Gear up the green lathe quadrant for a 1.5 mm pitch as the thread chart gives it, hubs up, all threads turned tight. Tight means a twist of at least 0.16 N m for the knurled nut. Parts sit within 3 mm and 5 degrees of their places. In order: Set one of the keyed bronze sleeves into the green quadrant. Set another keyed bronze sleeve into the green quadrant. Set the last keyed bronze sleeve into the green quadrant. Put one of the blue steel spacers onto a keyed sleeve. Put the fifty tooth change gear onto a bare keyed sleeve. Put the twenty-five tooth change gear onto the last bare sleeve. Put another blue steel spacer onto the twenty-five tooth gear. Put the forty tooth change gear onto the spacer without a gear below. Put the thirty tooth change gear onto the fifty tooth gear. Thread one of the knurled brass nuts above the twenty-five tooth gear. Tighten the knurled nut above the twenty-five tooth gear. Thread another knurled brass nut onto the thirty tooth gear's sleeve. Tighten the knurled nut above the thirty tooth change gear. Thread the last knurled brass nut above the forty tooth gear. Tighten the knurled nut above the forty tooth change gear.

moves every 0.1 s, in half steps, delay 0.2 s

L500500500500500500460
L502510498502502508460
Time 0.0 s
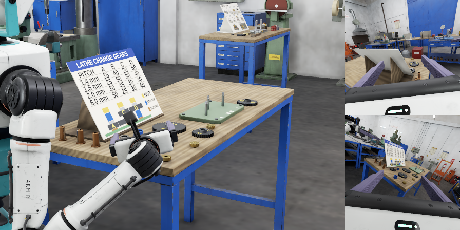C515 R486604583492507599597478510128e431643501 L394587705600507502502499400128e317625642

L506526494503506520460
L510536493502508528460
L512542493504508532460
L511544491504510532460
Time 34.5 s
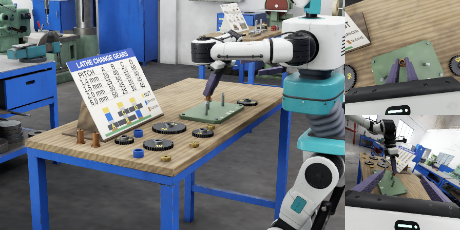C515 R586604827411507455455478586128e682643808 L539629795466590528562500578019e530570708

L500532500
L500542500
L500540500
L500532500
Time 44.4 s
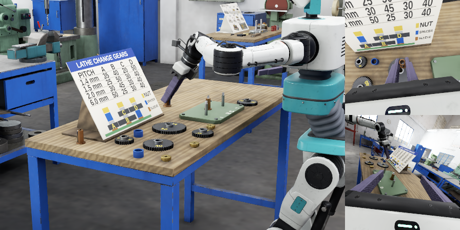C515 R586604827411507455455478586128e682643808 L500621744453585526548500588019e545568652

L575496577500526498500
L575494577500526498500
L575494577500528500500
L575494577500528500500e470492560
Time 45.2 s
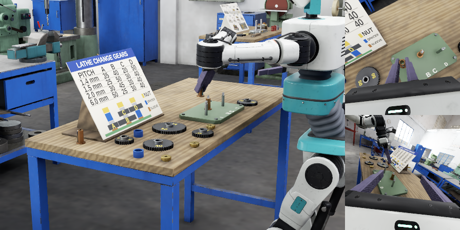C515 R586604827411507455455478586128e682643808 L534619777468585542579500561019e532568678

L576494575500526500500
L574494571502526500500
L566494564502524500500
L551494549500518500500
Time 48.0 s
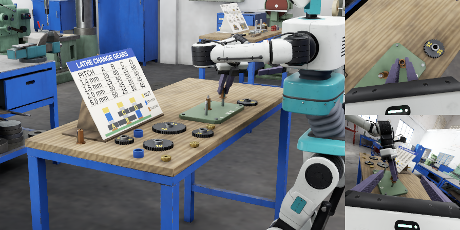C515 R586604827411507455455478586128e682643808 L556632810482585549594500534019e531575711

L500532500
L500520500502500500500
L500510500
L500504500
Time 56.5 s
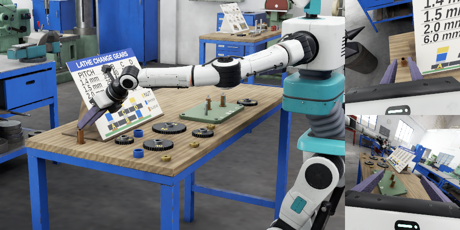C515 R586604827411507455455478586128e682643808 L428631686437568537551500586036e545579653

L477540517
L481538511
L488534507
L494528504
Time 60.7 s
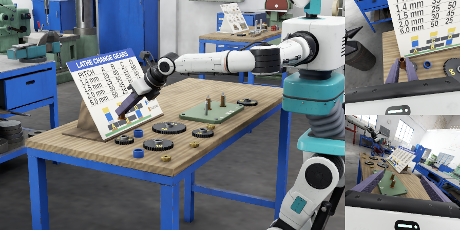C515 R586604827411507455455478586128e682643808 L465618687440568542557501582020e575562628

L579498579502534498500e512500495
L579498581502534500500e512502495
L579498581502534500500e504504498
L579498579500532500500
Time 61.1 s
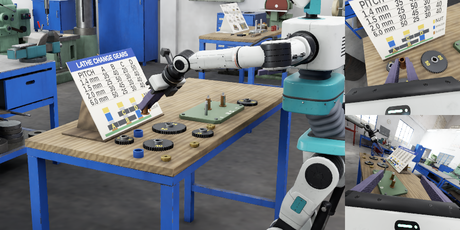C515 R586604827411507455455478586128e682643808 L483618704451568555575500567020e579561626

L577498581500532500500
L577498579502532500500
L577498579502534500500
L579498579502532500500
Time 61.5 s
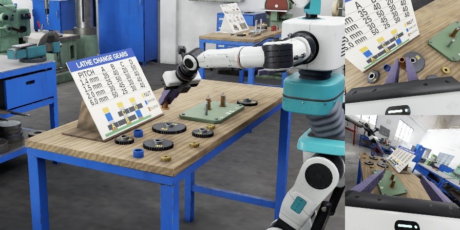C515 R586604827411507455455478586128e682643808 L500618721465568565588501547020e578561627

L579498579500532500500
L577498579500532500500
L575498577502532498500
L574498575502530498500
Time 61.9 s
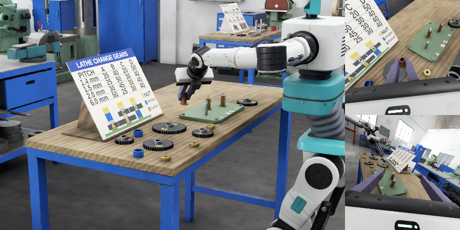C515 R586604827411507455455478586128e682643808 L517617738482568571597501524020e571564629

L568498568502528500500
L553500551500522500500
L536500534500514500500
L519498517
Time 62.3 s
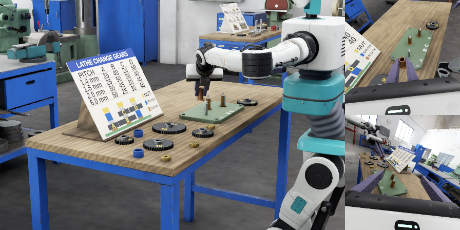C515 R586604827411507455455478586128e682643808 L533617754498567574600500502020e562569635

L506498504502502500500
hold
hold
hold
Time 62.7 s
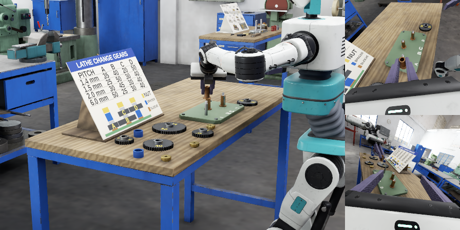C515 R586604827411507455455478586128e682643808 L536617757502567574600500498020e561570636

hold
L499502518
L500504536
L501504546e462518534
L503504550e459514540
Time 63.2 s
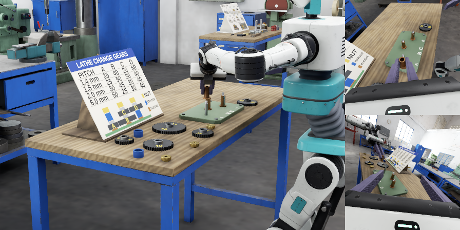C515 R586604827411507455455478586128e682643808 L536617759502567574600500498020e558572639

L501504548
L501510542
L500518526
L501524510
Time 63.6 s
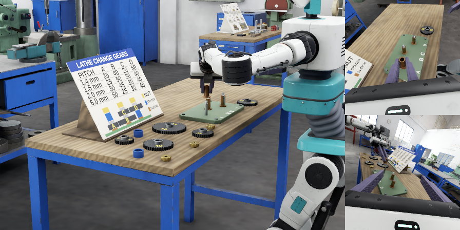C515 R586604827411507455455478586128e682643808 L536619770502567574600500498020e550576647

L500526502
L500526500
L500522500
L500520498
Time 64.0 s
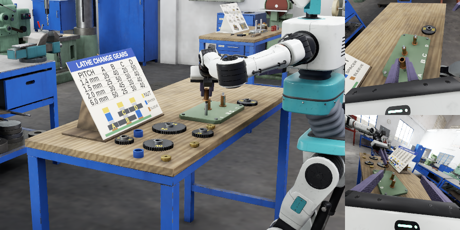C515 R586604827411507455455478586128e682643808 L537624772502567574600500498020e549578648

L500512498
hold
L500500500
hold
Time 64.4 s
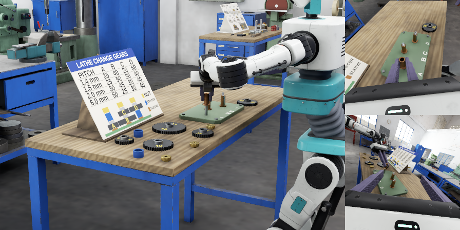C515 R586604827411507455455478586128e682643808 L537628772502567574600500498020e549579648

L500502500
L500514500
L500530500
L500540500
L500540500
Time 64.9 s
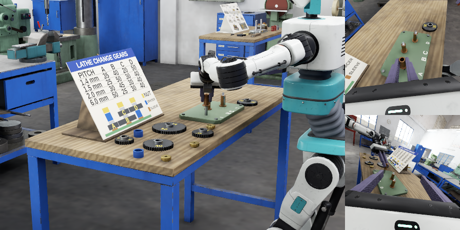C515 R586604827411507455455478586128e682643808 L537630772501567574600500498020e549580648

L498532500
L500522500
L500512500
hold
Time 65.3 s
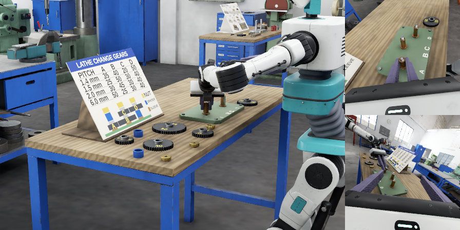C515 R586604827411507455455478586128e682643808 L537638772502567574600500498020e549582649

hold
L498502500
L498500500498500500516
hold
hold
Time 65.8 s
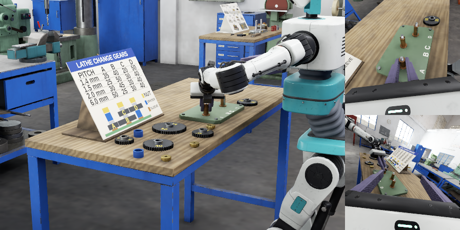C515 R586604827411507455455478586128e682643808 L537638772502567574600500498020e549582649

hold
L502496500
L502480496
L500462492
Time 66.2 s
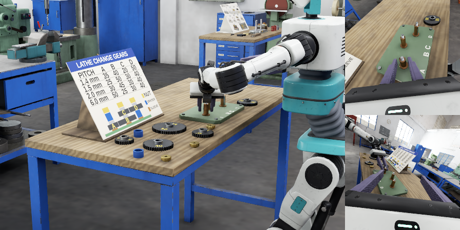C515 R586604827411507455455478586128e682643808 L536638772502567574600500498036e549582649

L499440488
L499426484
L501434486
L500456492
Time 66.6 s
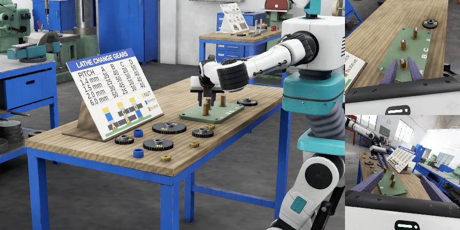C515 R586604827411507455455478586128e682643808 L536628770501567574600500498036e551578646

L500478498
hold
hold
hold
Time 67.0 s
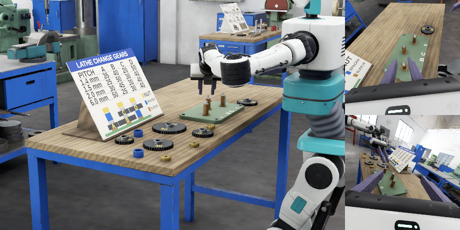C515 R586604827411507455455478586128e682643808 L537620769502567574600500498036e551576645

L500500500 B496500500
B483500499
B468500499
B458500499
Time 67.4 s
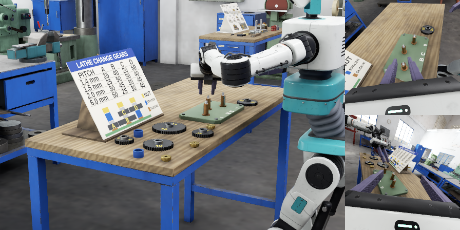C515 R588605826411507455455478586128e685643807 L538620768502567574600500498036e553576644

B457500500
B466500500
B483500500
hold
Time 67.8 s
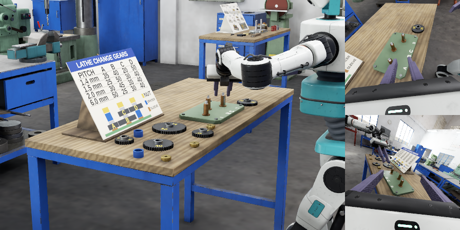C515 R604604817411507455455478586128e700643798 L555619759502567574600500498036e569576636

hold
hold
hold
hold
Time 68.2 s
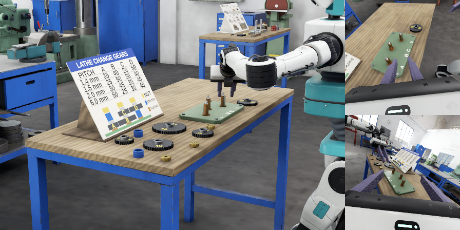C515 R604604817411507455455478587128e701643798 L555620759502567574600500498036e569576635

hold
L483500489498492500520
L463500478498482500500
L446500467496472498500
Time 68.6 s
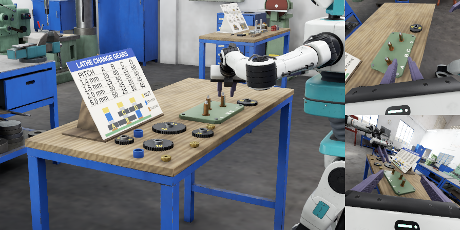C515 R604604817411507455455478587128e701643798 L553620758500568574600500500036e570575635

L436500458496466498500
L431500456494464500500
L429502454494464498500
L429500454494464498500
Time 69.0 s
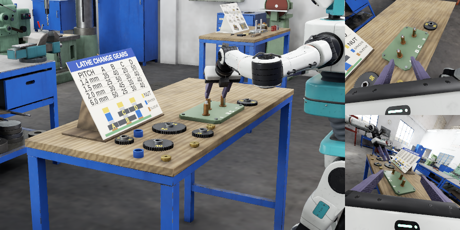C515 R604604817411507455455478587128e701643798 L540620750484570570597499523056e573573631

L429500454494464500500
L431500456496464500500
L429500454496464498500
L429502452494464498500
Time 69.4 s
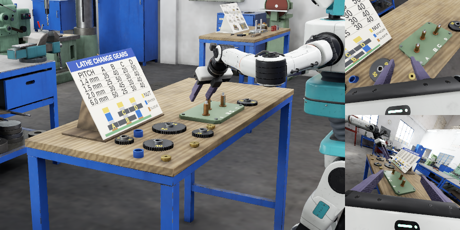C515 R604604817411507455455478587128e701643798 L523620738465573559586499552056e575572629

L431500454496464498500
L431500456496464498500
L429500456496464496500
L429500454496464496500
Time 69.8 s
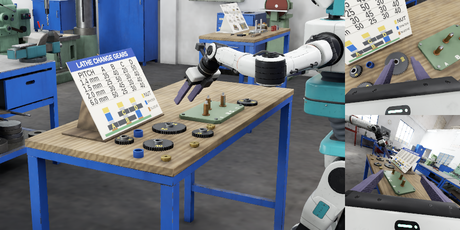C515 R604604817411507455455478587128e701643798 L509620729454575547571499571056e574572630

L431500454496464496500
L431500454496464496500e479500521
L431502456496464496500
L429510456496464498500
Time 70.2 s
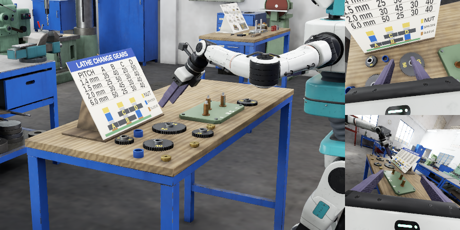C515 R604604817411507455455478587128e701643798 L493620719447578532549498587056e570573635

L430524458496466498500
L440542468498474498500
L455554481498484498500
L473552490498492500500
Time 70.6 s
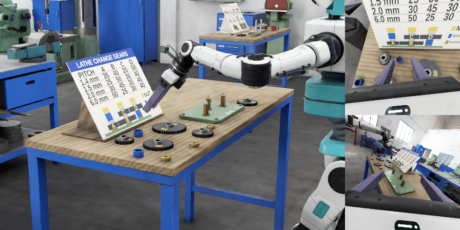C515 R604604817411507455455478587128e701643798 L479625710443580516527499596056e564576641

L484538499
L494522500
hold
hold
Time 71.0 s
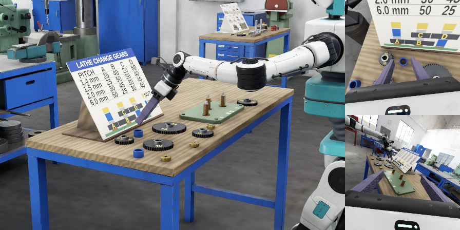C515 R604604817411507455455478587128e701643798 L474634709443581514523500597056e563579644

hold
L492518502
L484534503
L484540505
L488536503
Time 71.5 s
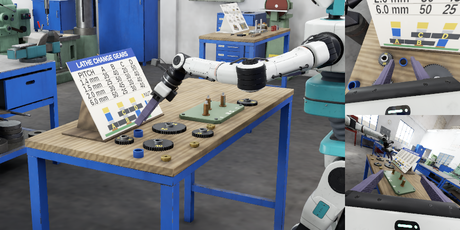C515 R604604817411507455455478587128e701643798 L473636709443581514523500597056e562580645

L492532502
L496526500
L498514500
hold
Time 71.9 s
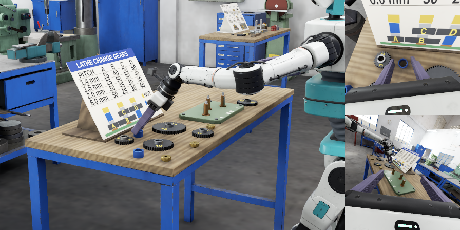C515 R604604817411507455455478587128e701643798 L471644710443581514523500597056e561583647

hold
L500500502500500500460
L500500500500500500460
L500500500500500500460
hold
L500500500500500500460
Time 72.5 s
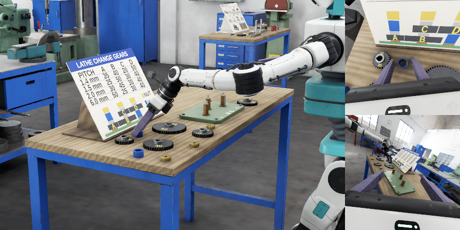C515 R604604817411507455455478587128e701643798 L470645710442581514523500597056e561583647

L500500500500500500490
L500498500500500500490
L500482500500500500490
L500462500
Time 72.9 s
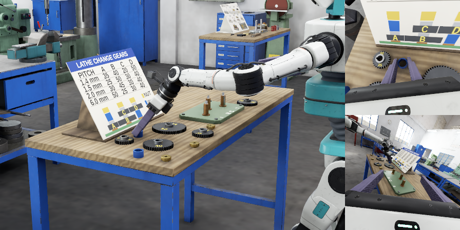C515 R604604817411507455455478587128e701643798 L470645710442581514523500597033e561583647

L500442500
L500428500
L500438500
L500456500e496480500
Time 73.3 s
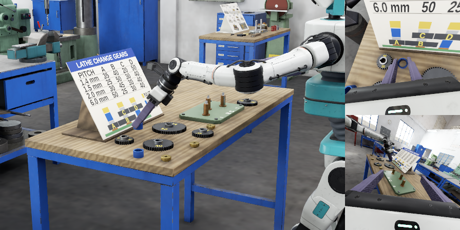C515 R604604817411507455455478587128e701643798 L471633710442581514523500597033e561580646

L498478500
hold
L500500500
hold
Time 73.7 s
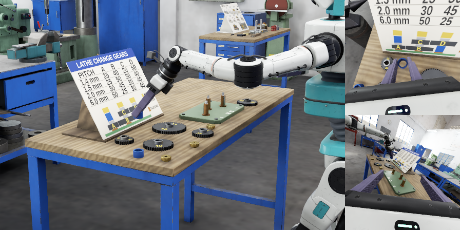C515 R604604817411507455455478587128e701643798 L470627710442581514523500597033e561577646

L502500502
L513498515500502500500
L526496532500506500500
L543494553500512500500
L556494570500516500500
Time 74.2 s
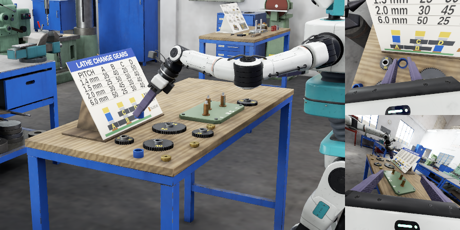C515 R604604817411507455455478587128e701643798 L473627713443581515525500597033e561577646

L565492578500518500500
L567492580500518500500
L569492580500518498500
L569492582500518498500
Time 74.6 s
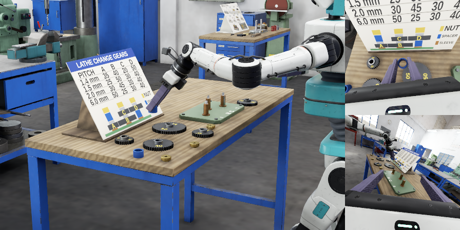C515 R604604817411507455455478587128e701643798 L487626730445580522537500593033e559578649

L567492582500520500500
L567492580500520500500e484500531
L569492580500518498500e482498539
L569492580500518498500e481502545
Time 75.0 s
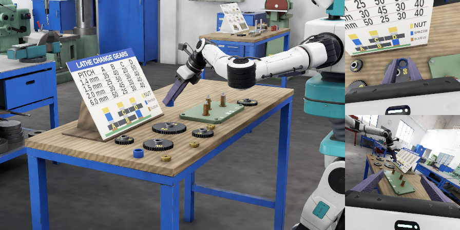C515 R604604817411507455455478587128e701643798 L504623750449581530552500586033e556579656

L569492582500518500500e481504551
L569492580502518500500
L569492580502520500500
L569492580500520500500
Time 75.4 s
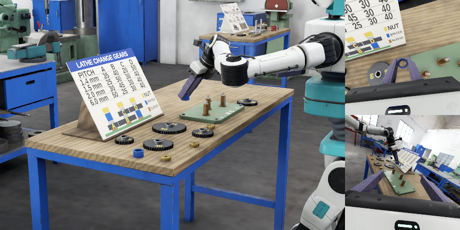C515 R604604817411507455455478587128e701643798 L517622765453581536561500579033e552580667

L569492580500518500500
L569492580500518500500
L569492580500518498500
L569492580502518498500
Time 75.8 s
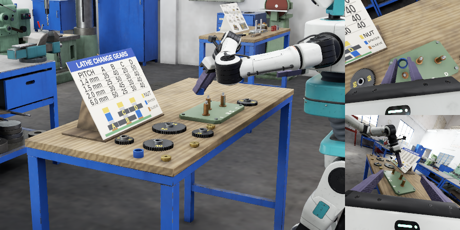C515 R604604817411507455455478587128e701643798 L533620783459581542572500569033e549581682

L569490580502520500500e501492574
L569492578500520500500
L564498574500518500500
L554506563502514500500
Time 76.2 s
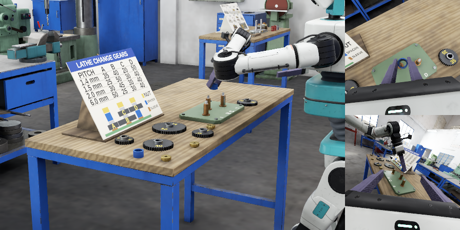C515 R604604817411507455455478587128e701643798 L548619801466581548581500558033e549580698

L534522538502508500500
L513540513
L500540500
L498532498
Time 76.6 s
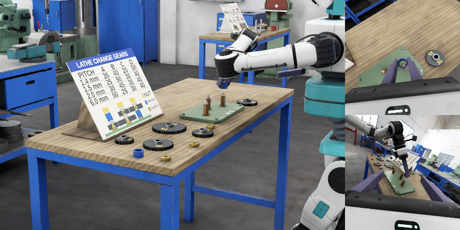C515 R604604817411507455455478587128e701643798 L556623810469581550585500553033e551583706

L500516500
hold
L500500500
hold
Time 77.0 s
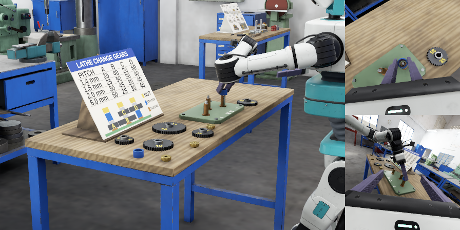C515 R604604817411507455455478587128e701643798 L556628810469581550585500553033e552585706

hold
hold
hold
L500498498
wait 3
L500506502
L500514502
